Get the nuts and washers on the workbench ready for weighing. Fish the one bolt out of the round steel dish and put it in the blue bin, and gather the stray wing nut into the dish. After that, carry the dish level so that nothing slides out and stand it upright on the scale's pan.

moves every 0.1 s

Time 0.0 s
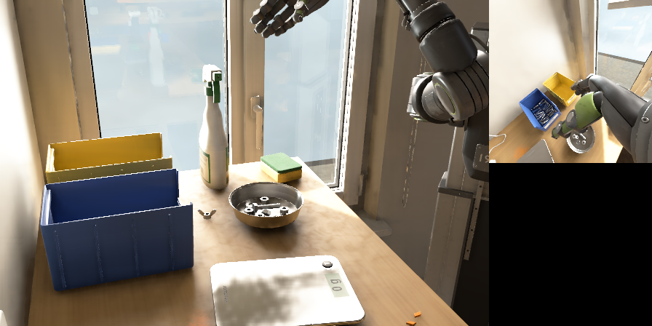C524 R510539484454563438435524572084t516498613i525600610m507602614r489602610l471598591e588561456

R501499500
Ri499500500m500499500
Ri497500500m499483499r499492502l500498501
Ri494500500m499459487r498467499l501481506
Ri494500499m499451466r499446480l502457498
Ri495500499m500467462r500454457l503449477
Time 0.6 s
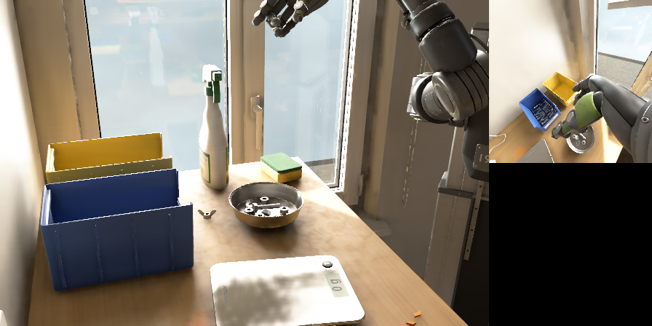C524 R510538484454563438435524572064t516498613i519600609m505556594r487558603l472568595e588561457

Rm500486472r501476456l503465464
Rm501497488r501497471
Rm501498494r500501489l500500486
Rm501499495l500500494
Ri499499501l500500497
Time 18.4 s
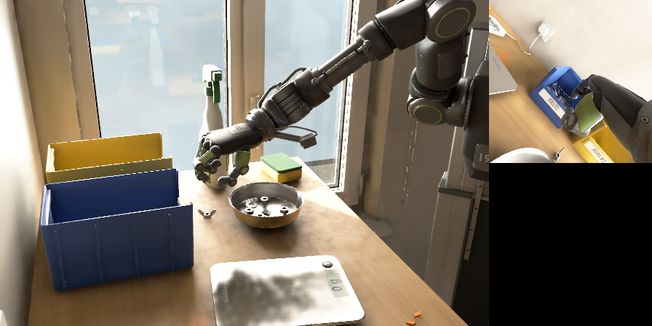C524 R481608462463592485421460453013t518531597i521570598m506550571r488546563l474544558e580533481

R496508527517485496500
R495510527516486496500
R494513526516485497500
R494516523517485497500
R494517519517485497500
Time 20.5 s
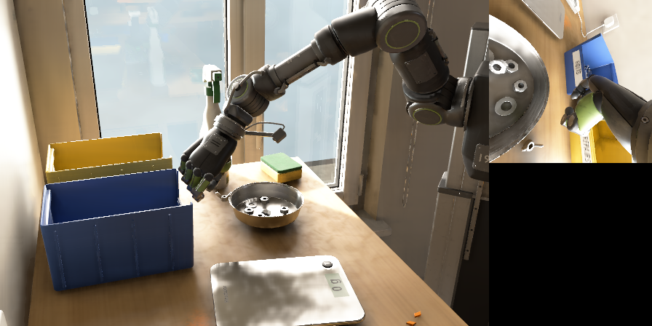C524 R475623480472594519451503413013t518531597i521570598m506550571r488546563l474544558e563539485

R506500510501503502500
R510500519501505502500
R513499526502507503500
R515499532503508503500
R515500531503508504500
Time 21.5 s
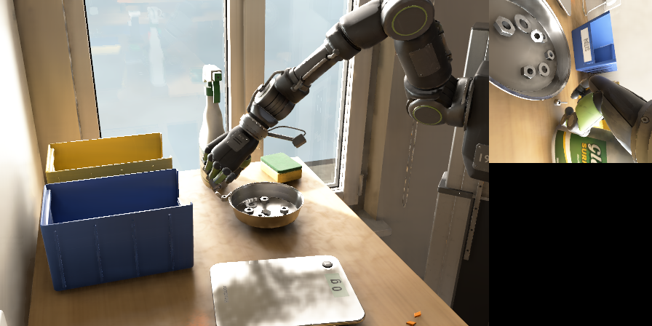C524 R484628499469590529437503423013t518531597i521570598m506550571r488546563l474544558e567534489

R501515500
R501513499
R501512499
R501511500
R500509500
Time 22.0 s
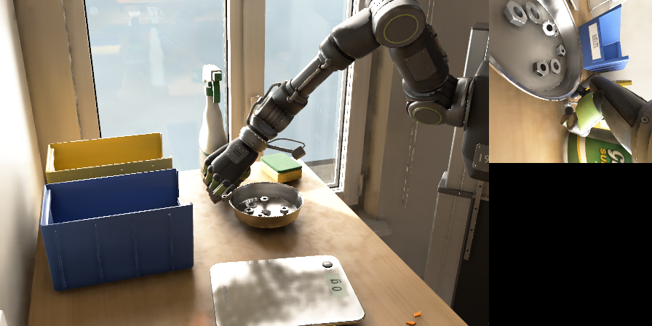C524 R483634499469590529437503423013t518531597i521570598m506550571r488546563l474544558e563537488

R501506500
hold
hold
Rt500502500i500498500
Rt500505500i500496500
hold
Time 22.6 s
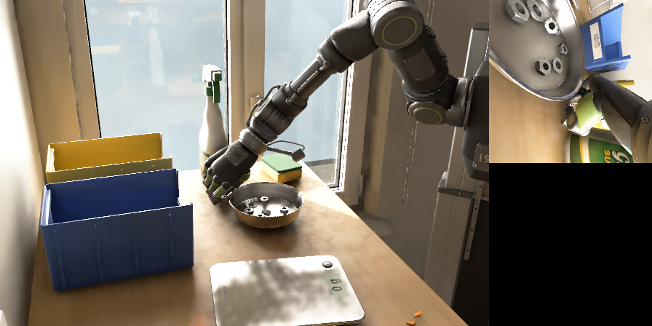C524 R483635499469590529437503423009t518534597i521568597m506550571r488546563l474544558e562538488

Ri500496500
Ri500496500
Ri500496500
Rt500496501i500496500
Rt500498500i500499500
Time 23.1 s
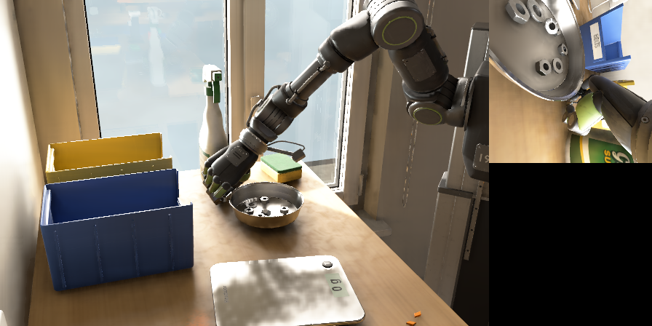C524 R483635499469590529437503423006t518535597i521564597m506550571r488546563l474544558e562538488

Rt501501499i500498499m500500498r500500499l500500499
Rm500500497r500500498l500500498
Rt501504499i501497499
Rm500500497r500500498l501500498
Rr500500498l501500498
Ri500497499m500500497r500500498
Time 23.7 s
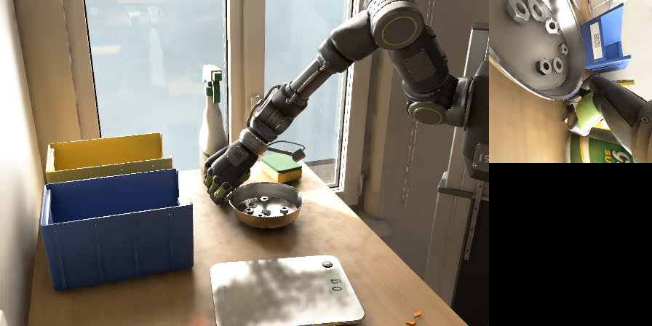C524 R483635499469590529437503423004t518536597i522563596m506550567r488547561l475544555e562538488

Rr500500498l500500498
Rm500500498r500500498l500500498
R501499500m500500498r500500498
R501497500
R501493500
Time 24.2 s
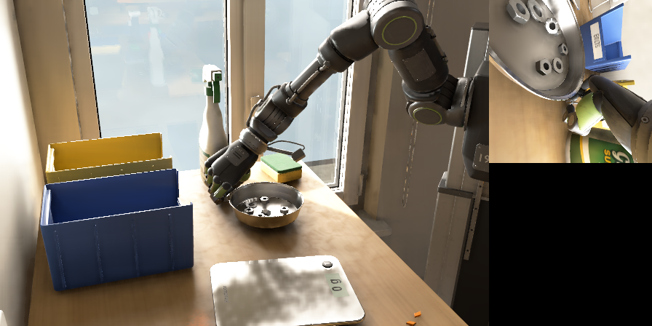C524 R483635499469590529437503423004t518536597i521563596m506550564r488547558l475544553e563538488

R501487499t500502499r500501499l500501500
R501481500i500498499m500500501r500501500
R501477500l500500501e512488508
R501477500m500500502r500500501
R501482500
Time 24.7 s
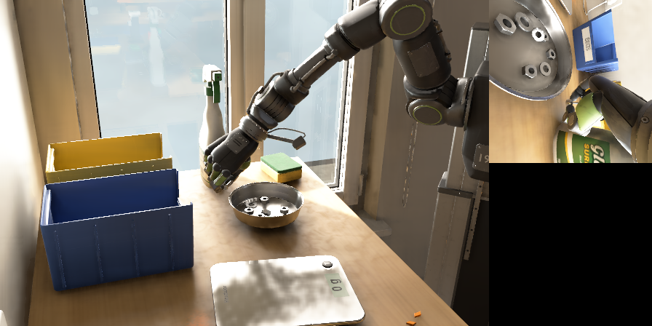C524 R483627499469590529437503423004t518536597i521563596m506550564r488547558l475545553e567534490

R501489500
hold
hold
R501499500
hold
R502498499
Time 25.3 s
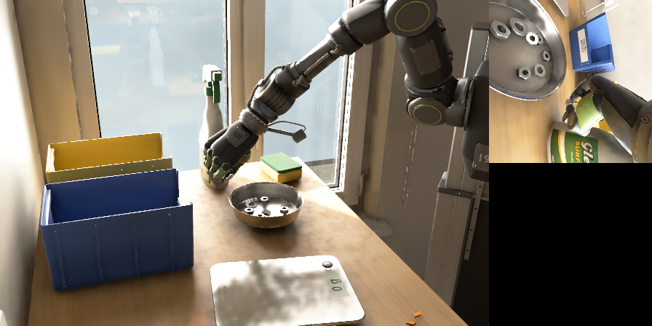C524 R484624499469590529437503423004t518536597i521563596m506550565r488547558l475544553e569533490

R504495497500501500500
R507491495
R515485490499502499500
R523483485498503499500
R530484479497504499500
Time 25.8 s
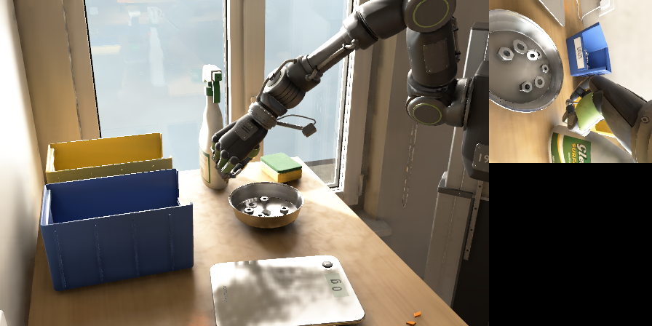C524 R489619495470591529434502425004t518536597i521563596m506550565r488547558l475544553e576531488

R535489475497504499500
R538496473497503499500
R537503475498503499500t501503498
R528514481498503499500i500497499m500500499
R517523489t501504498r500500499l500500499
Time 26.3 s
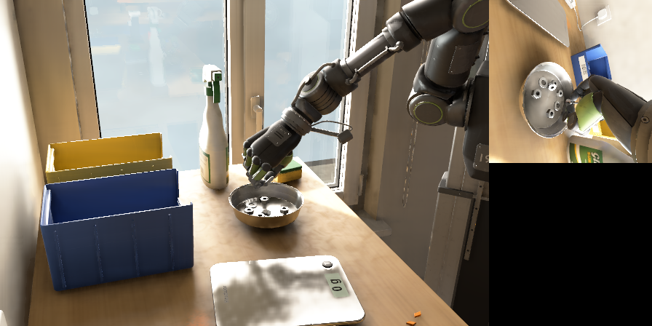C524 R505620484473592527430500429004t518536597i521563596m506550565r488547558l475544553e593530483

R508527495m500500498
R503525498t500503499
R501519499t500502499i500498499e489511487
R502514500m500500501r500500501l500500501e490507492
R502508500e494503497
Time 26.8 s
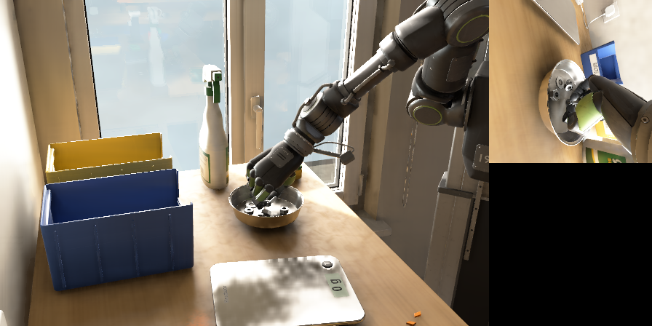C524 R506630483473593526430500429004t518536597i521563596m506550564r488547558l475544553e588535477

Rm500500502e497501499
hold
hold
R501499500500500501500i500499500
Rt500501500
R501499500t500499500i500501500
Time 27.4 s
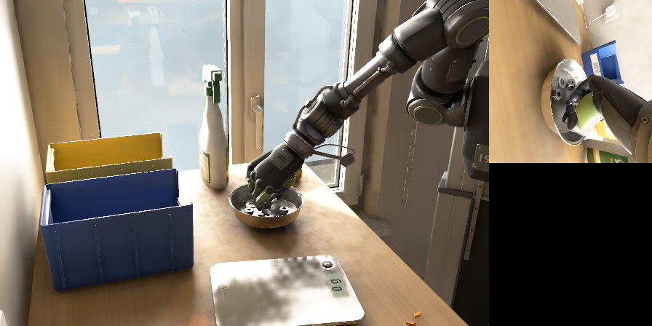C524 R506631483473593526430500429004t518536597i521563597m506550565r488547558l474544554e588535476

Rt500498500i500501500
Rt500498500i500502500
Rt500496500i499504500
Rt500495501i499507501m500500502r500499502l500500501
Rm500500504r500499504
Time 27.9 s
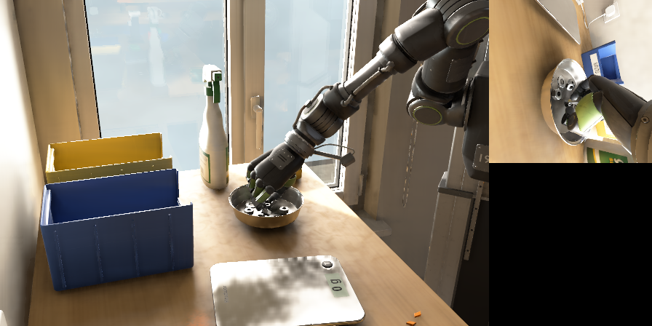C524 R506631483473592526430500429010t518532597i521567597m506550566r488547559l474544554e588535476

Rm500500504l500500501
Rm500500503r500500503l500499503
R501498500m500500502l500499503
R501494500l500500503
R501488500
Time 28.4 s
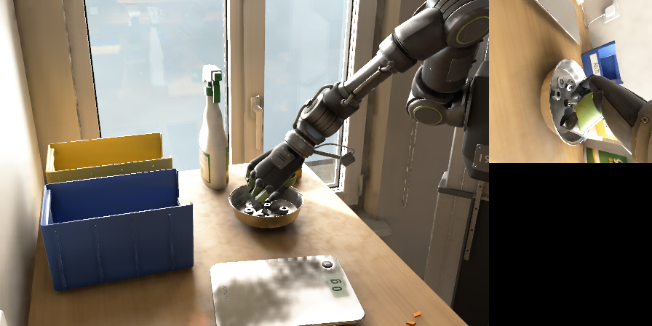C524 R506630483473592526430500429014t518530598i520571598m506550570r488546563l474544557e588535476

R501481501497498499500
R502476502494496498500r500500501
R502478504490492497500
R502483505487489497500e488488528
R502487505485488497500e482494519
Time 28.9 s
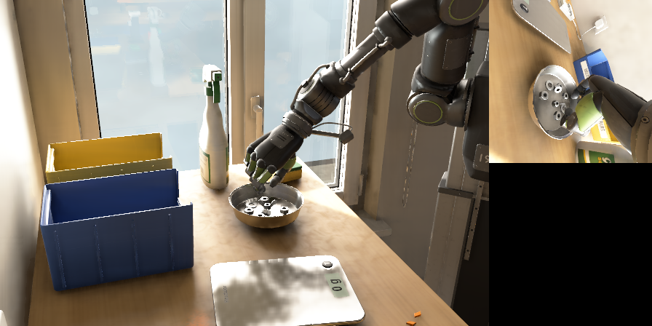C524 R506621484474596513437493423015t518530598i520571598m506550570r488546564l474544558e588527489

R502489505484488496500e479498513
R502488505484488496500e476501511
R501489506483487496500e473504510
R501489506484487496500e472505510
R501490505485488496500e472507509
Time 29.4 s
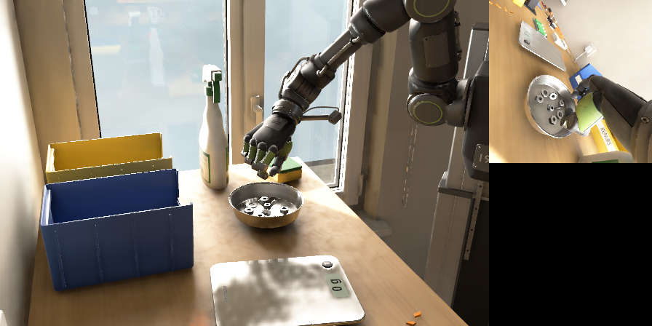C524 R507616486480596483453475416015t518530598i520571598m506550570r488546564l474544558e577528494

R502491504488491497500e478506506
R502495503492494498500e484506503
R502497501496497499500e491503502
hold
hold
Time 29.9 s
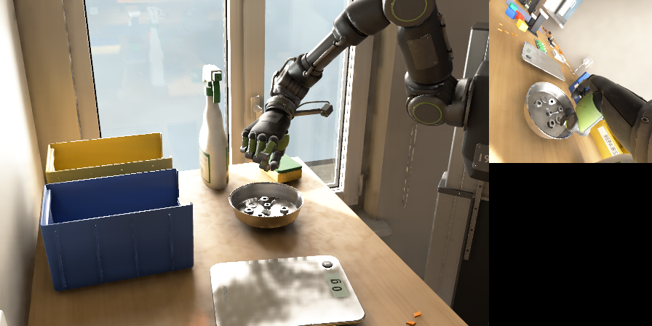C524 R507614487485594469460466415015t518530598i520571598m506550570r488546564l474544558e571530496

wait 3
Ri500501502m500500501
Rt500496505i500507508m499500510r500498504l500499501
Rt499485514i501518513m499510530r499498523l500498512
Rt499476515i503524510m499535541r498518543l499509530
Rt499475511i504522504m501551533r499544544l497536536
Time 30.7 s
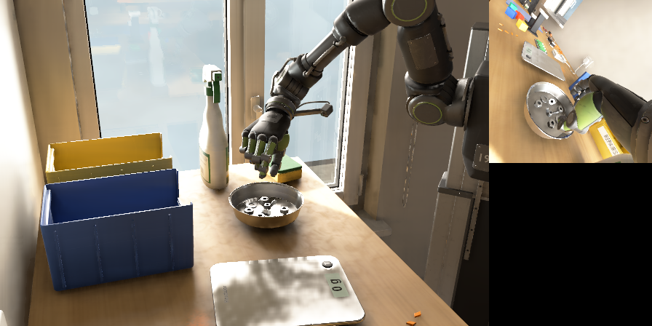C524 R507614487485594470460466415051t517513612i522592611m505567607r487550597l474544578e571530496

Rt499482503i504512499r500552526l496553522
Rt500490500m501522502r502539505l497543506
Rt500495499m500509499r502518497l500522496
Rt500497500r501510497l500508496
R502500501499500501500t500506500i500495502m500495500r500498499l501497502
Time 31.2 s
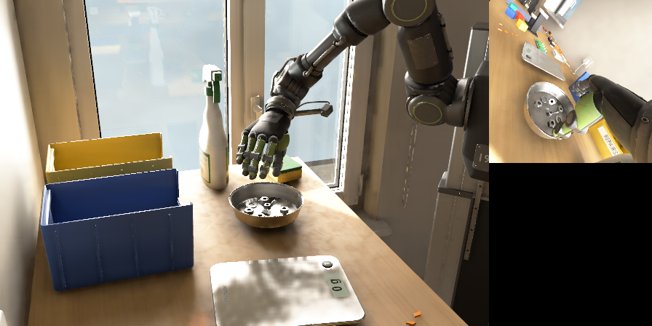C524 R507614487485594470460466415084t516498613i525597611m506602614r489598611l471594593e571530496

R506501505497500502500t500513500i500489502m500488500r500491500l501491504e495502501
R510502510494500503500t500512500i500488503m500488500r500488500l501490504e492504502
R514503515492500503500t500510500m500489500r500490499l500491503e487506502
R516504517490500504500t500511500i500494501m500488500r500490500l500490503e483508504
R517506519490500505500t500510500i500492501m500488500r500488500l500490502e479509509
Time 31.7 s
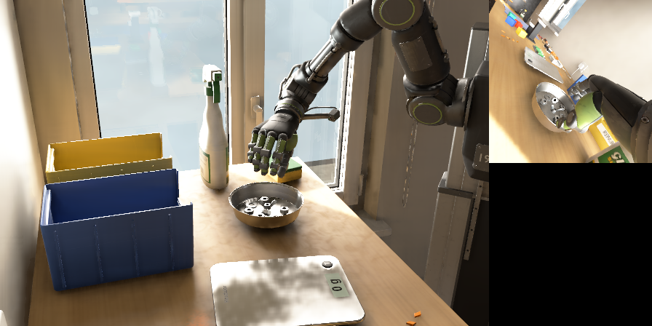C524 R513615493480589459462455420052t516515614i525584613m506583614r489582611l472580598e567531497

R515509516491500504500t500510500i500491501m500488500r500488500l501491502
R511512511493500503500t500510500i500490500m500488500r500490500l500497501
R507514505t500510500i500490500m500495500l500498500
R503515500t500507500i500497500m500495500l500497500
R501515497500500500500i500498500
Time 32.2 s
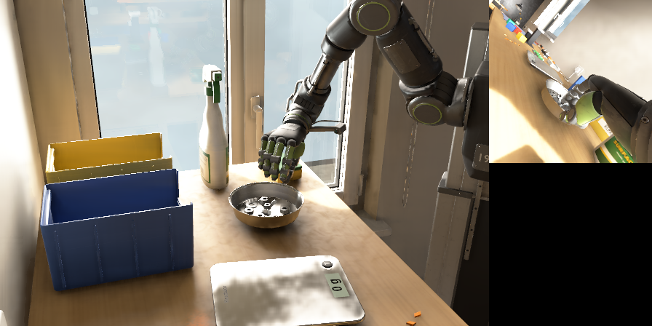C524 R516621496477585452464447424028t516528614i525572614m506571615r489570611l472570599e559535503

R500515496t500503499
R499514497t501515495i500492499m500495498
R499512497t500503499i500499500m500499499
R499510497t501511497i500495499m500497499
R500508497t499495502i500502500m500502501
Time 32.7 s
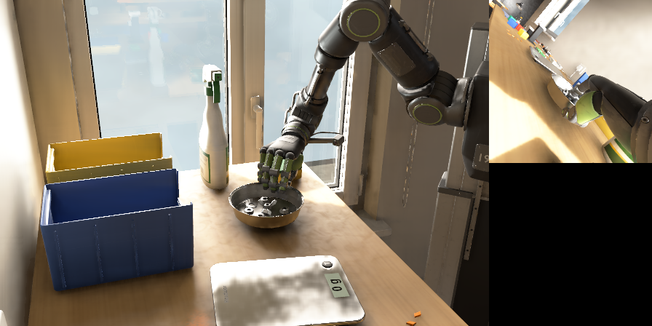C524 R515627495477585452464447424014t517537611i525567613m506567613r489570611l473568599e554538505

R500506498t500502500i500497500m500500501
Rt500502500i500498500m501500500l500502500
R501502499t500502500i500498500m500499500
Rt500494501i500503500m500501500l499501500
hold
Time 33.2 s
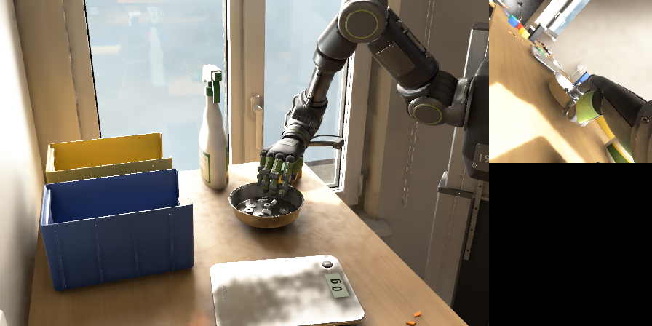C524 R515629495477585452464447424016t517535612i525566613m506568614r489570611l473571599e553539506

hold
hold
Rt500502500i501496499m500497500r500496500l499499500
Rt500504500i501494499m500495500r500494500
Ri500494499r500494500
Ri500501500m500495500r500494500
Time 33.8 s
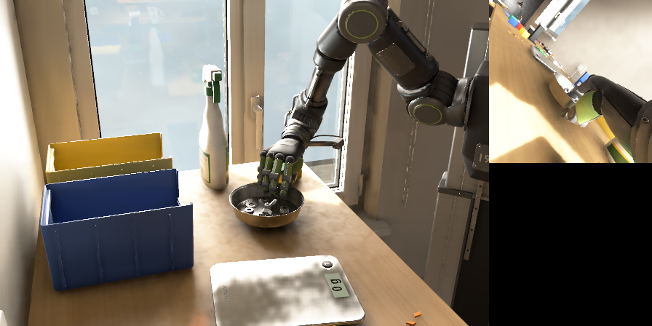C524 R515629495477585452464447424013t517534613i525561612m506565614r489565612l473570599e553539506

Rt500503500m500495500r500494500
Rm500495500r500494500
Rt500503501m500495500r500493500
Rt500503501m500495500r500499499
Rt500504501m500495500
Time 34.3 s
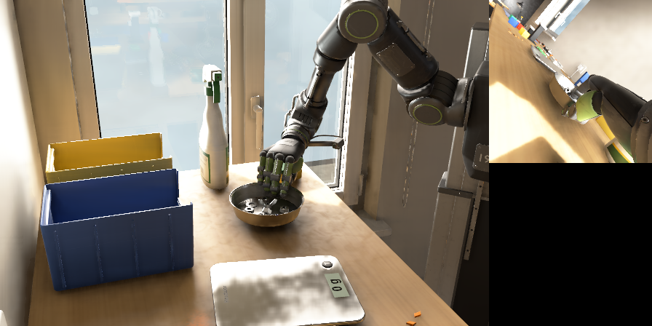C524 R515629494477585452464447423006t517537614i525561612m506558615r489560613l473569599e553539506

Rt500506500m500496500
Rt500507499
Rt500504499i500499500l499499500
Rt502516493i499491497m500495497r500497499l499498500
Rt504529484i498484494m499491495r500495498l499497500
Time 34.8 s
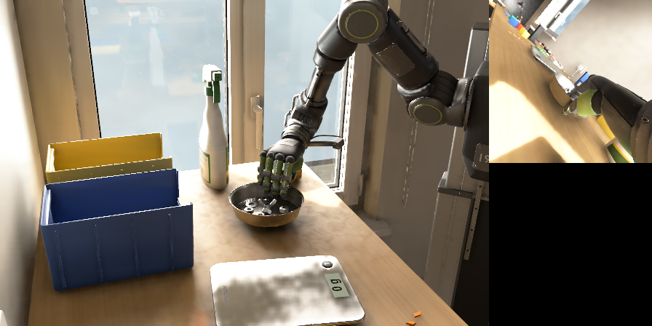C524 R515629495477585452464447423000t516541614i525560612m506556615r489561611l473569599e553539506

Rt506536478i498482493m499489494r500494498l499496500
hold
R500497500t506534479i499483493r500496499l500497500
R500494500l500497500
R501489500t505528485i500488495m499492496r500498500
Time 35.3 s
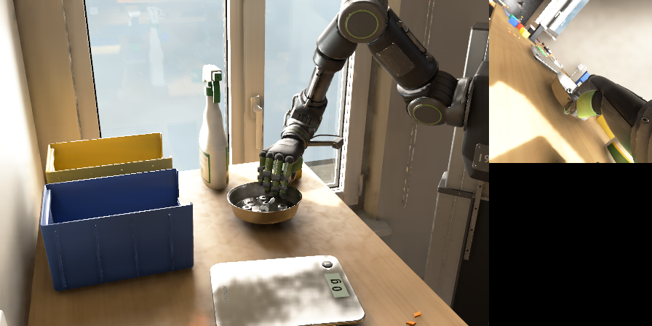C524 R515629495477585453463447423000t516542613i523558611m507554614r489558611l473564599e554539505

R502483499t505527486m499493496l499499500
R502478499t505530484i500486495m498492496r500498499
R501476500t506533481i499483493m498491495r500496499l499498500
R501479500t506534480i498482493m499490495
R501485500r500497499
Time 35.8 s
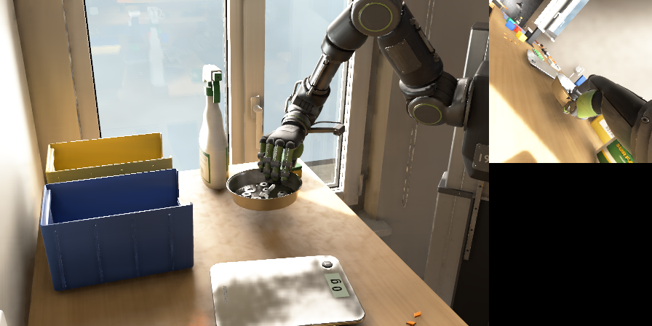C524 R515620495477585453463448423000t517542613i524558612m506554614r489558611l473564599e560535502

R501491500r500497499
hold
hold
hold
R502498496499499501500
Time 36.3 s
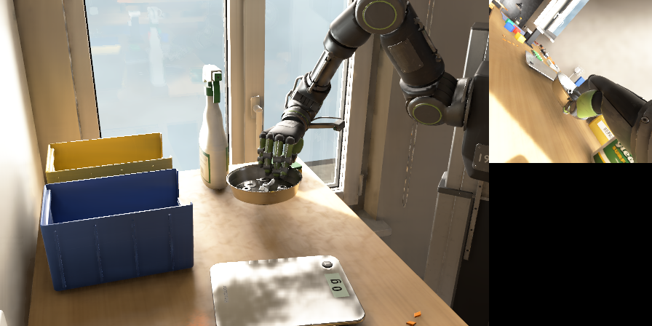C524 R515618495477585453463447423000t517542613i523557611m508553614r489557611l473563599e561534501

R503498492
R504497484499497501500
R505497476499496501500
R506496466499494502500e510500481
R506496459500493502500e513501475
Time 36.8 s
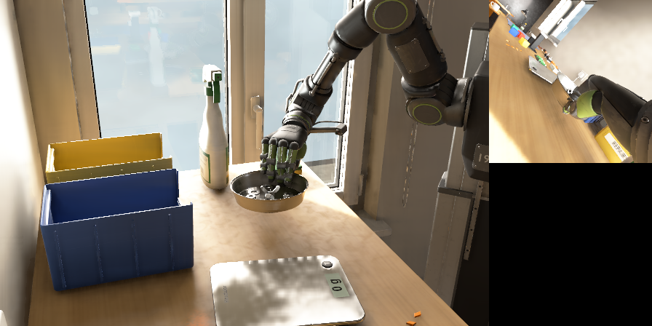C524 R517618484479585451469447421000t517542613i523557611m508553614r489557611l473563599e564533497

R506496454500492502500
R505496451500492502500
R503496450499491502500
R500496449499490502500
R497496450499490502500
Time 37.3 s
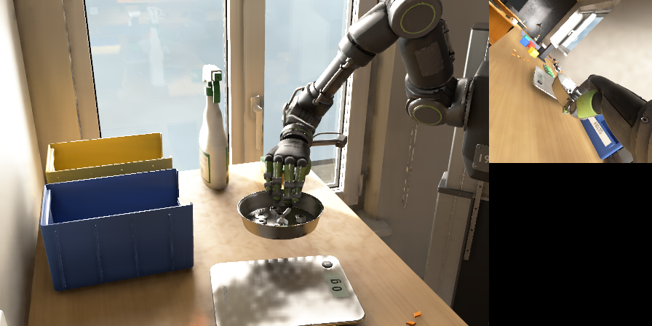C524 R518617461485585449482447417000t517542613i523557611m508553614r489557611l473563599e570533488

R493497450500490502500
R489497451500490502500
R486498452500489502500
R484499455499490502500e485513494
R484501458499492502500e483514495
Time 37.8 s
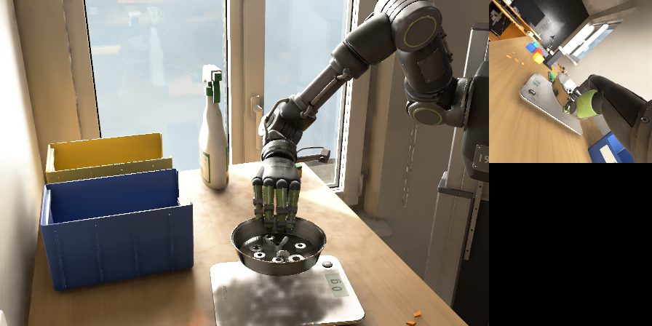C524 R512617438493585448497448415000t517542613i523557611m508553614r489557611l473563599e568538483

R487506467499494502500i499485493m497490494l500498500
R492510477499495501500
R496513489
R498511497i497488495
R500509501
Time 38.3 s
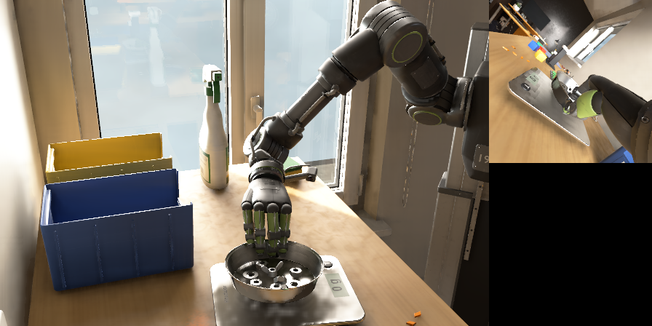C524 R508623430495585448502448415000t517541613i523557611m508553613r489557611l474563599e561544480

R501506501
Ri500483493
hold
hold
Rt506534480i498486494
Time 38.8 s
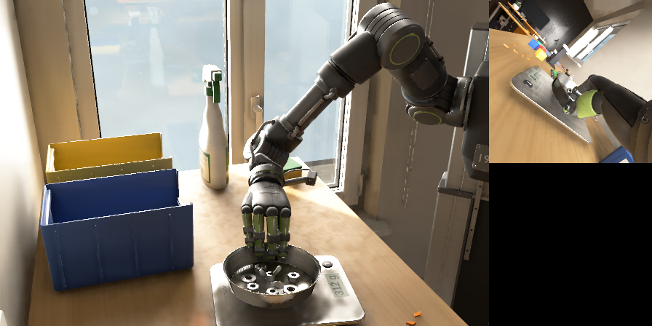C524 R508625430495585448502448415000t517542613i526557611m508553613r489557611l474563599e560546480

hold
R502500500500500500500t502519493i498494498m498494498r500498500l499499500
R502499500t499500500i497500500m500500501r500499500l499500500
Rt499499500i497501500m500501500r500501500l499500500
R501499500t500499499i499500500m501502499r500503500l500502500
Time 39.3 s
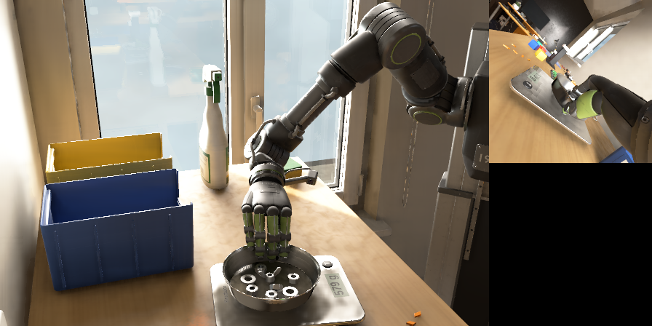C524 R508624430495585448502448415001t517540613i526559612m508554614r489558611l474563599e561545480

R501499501t500499499i499501500m501504500r500504500l500503500
R501498501t500498499i500501500m501503499l500503500
R501496501t499491499i500509501m500510500r500507500l499508500
R501492502t499487500i500515502m499513500r500510500l499509500
R501485505t499482501i499518502m500516501r500514500l499513499
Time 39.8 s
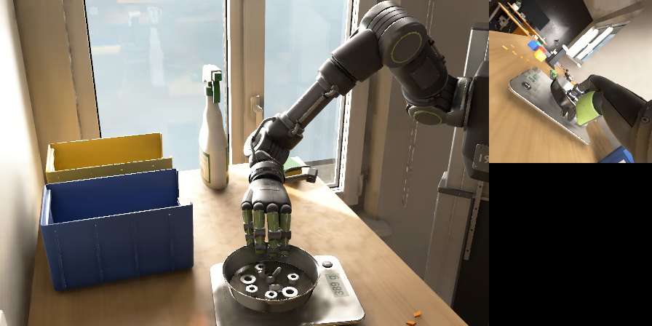C524 R508623431495585448502448415021t517531612i527571614m509566613r489567611l474572599e561545480

R501477507t499482501i498516500m499516501r500518500l499514497
R502471511t500488501m498515501r499512500l499511498
R502468515t500494500r499509500l499506499
R502466521l499504499
R501463527r500502500
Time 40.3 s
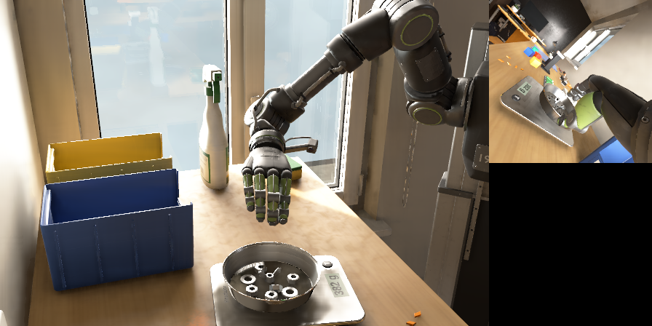C524 R509609437494585448502448415048t516517613i524580614m507583615r488583611l472583597e567538484

R501464530
R501467529
R501474523
R501482516
R501490508
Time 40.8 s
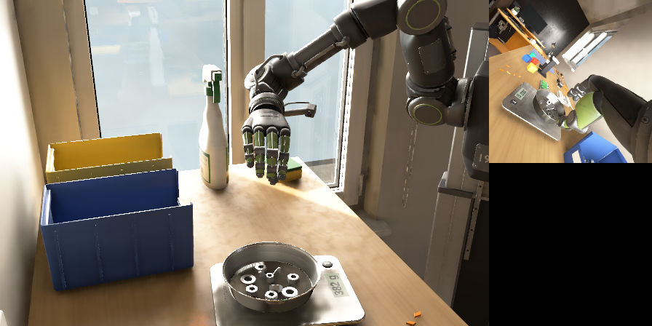C524 R509596449494585448502448415048t516517613i524580614m506583615r489583611l472583597e572532489

R501496503
R501499501
hold
hold
hold
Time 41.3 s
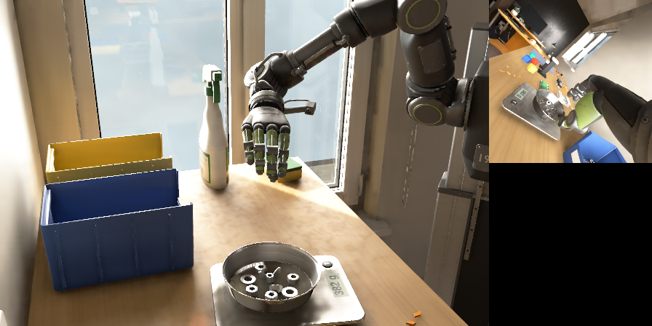C524 R509596449495585448502448415048t516517613i524580614m506583615r489583611l472583597e572532489

hold
hold
hold
hold
hold
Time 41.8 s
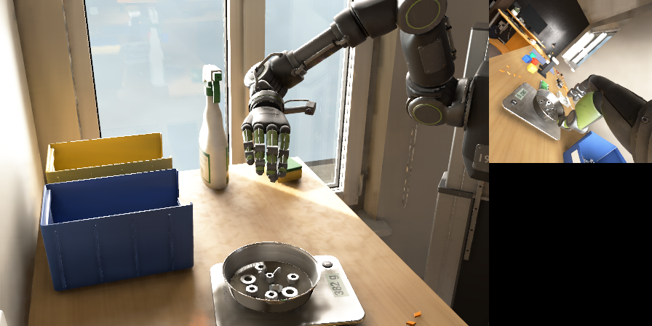C524 R509596449495585448502448415048t516517613i524580614m506583615r489583611l472583597e572532489

done
